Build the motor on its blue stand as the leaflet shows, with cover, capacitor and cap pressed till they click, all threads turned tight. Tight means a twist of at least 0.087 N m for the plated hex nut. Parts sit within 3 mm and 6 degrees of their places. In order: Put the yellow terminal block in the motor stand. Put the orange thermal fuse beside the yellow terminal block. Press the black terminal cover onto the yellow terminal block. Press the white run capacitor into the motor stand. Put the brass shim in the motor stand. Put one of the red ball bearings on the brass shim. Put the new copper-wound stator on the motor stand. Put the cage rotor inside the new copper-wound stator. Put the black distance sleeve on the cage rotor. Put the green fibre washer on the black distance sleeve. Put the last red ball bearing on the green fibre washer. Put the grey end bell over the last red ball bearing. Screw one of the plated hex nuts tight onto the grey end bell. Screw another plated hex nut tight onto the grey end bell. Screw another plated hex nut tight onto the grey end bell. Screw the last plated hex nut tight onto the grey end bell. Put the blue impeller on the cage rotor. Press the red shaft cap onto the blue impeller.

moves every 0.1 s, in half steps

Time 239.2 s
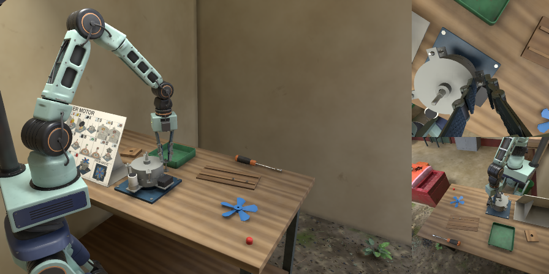C523 R454651559500600499596500529020e402520523

R501474498
R510454500500494500500
R552468503501468498500
R598498503500442500500
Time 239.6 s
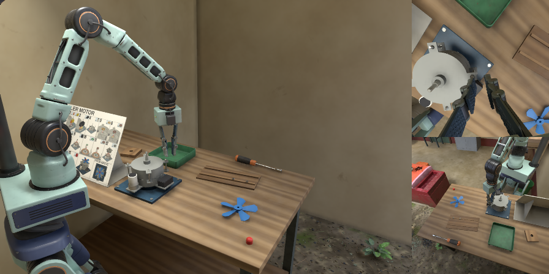C523 R462644559501600500590499544020e403519520

R623520503499432502500
R623530503502430501500
R620536504503428500500
R621540505501428498500
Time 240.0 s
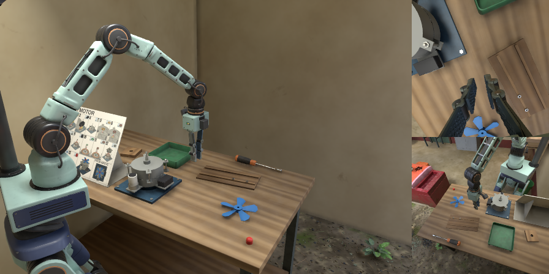C523 R486650560500600500560500580020e423531524

R621542505501430498500
R617544504501432498500
R615548503501432498500
R608550503503436500500
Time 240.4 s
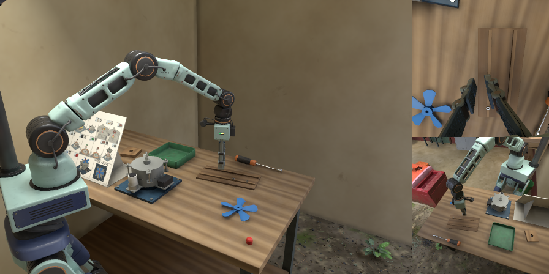C523 R515661560500600499505501600020e443551523

R584544503504452498500
R555536502502468497500
R525518503500484497500
R508506503
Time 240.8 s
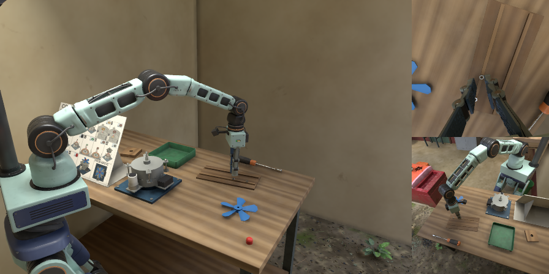C523 R525667560500600500485500599020e452567522

R500500503501500498500
hold
R500502500
R499510502
